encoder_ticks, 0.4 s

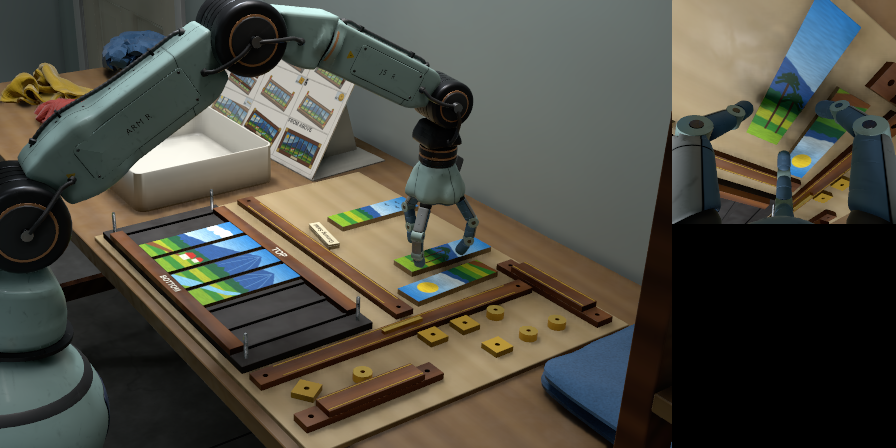R joints 8 40 68 2 62 82, 591 -82 845, 0 0 -100, -1 -100 0, 80, tips 0 -48 147, 41 24 146, -42 24 146. Torso joints 177. Base. Camera -339 -1172 1561, 51 75 -43, 83 -56 2
2137,2503,2821,2070,2748,2977,80,0,-48,147,41,24,146,-42,24,146,177,0,0,2048

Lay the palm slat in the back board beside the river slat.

2141,2524,2823,2077,2725,2969,80,0,-48,147,41,23,147,-42,24,146,177,0,0,2048
